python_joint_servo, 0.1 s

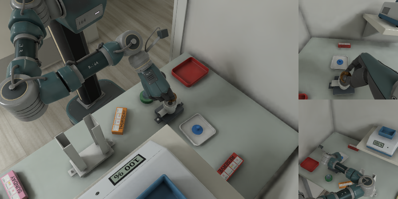R joints 84 40 -85 121 42 -84 120, 551 -22 120, 23 41 -88, 87 -49 0, 0, tips 15 36 125, 16 58 126, 6 44 66, -10 42 59, -21 40 53. Torso joints 555. Camera 800 -410 738, -38 43 -82, 75 66 -1
arm.servo_j([1.462, 0.706, -1.478, 2.106, 0.736, -1.462, 2.093])
arm.gripper.move(0.000)
arm.move_thumb(0.015, 0.036, 0.125)
arm.move_index(0.016, 0.058, 0.126)
arm.move_middle(0.006, 0.044, 0.066)
arm.move_ring(-0.010, 0.042, 0.059)
arm.move_little(-0.021, 0.040, 0.053)
torso.move(0.555)

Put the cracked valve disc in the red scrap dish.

arm.servo_j([1.457, 0.654, -1.486, 2.101, 0.725, -1.468, 2.103])
arm.move_thumb(0.016, 0.043, 0.123)
arm.move_index(0.017, 0.051, 0.124)
arm.move_middle(0.006, 0.044, 0.067)
arm.move_ring(-0.010, 0.041, 0.059)
arm.move_little(-0.021, 0.040, 0.054)
torso.move(0.558)
